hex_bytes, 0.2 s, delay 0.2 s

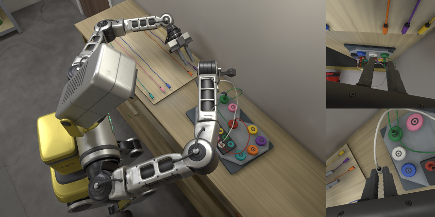R 176 786 578, 18 91 36, 33 29 -90, 11. L 111 830 754, 49 56 -67, 85 -14 51, 24. Base. Camera 928, -1 86 51, 100 1 0

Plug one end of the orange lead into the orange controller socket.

8018918777E292B5ECFFF8588088467E678F73CC7C800800800
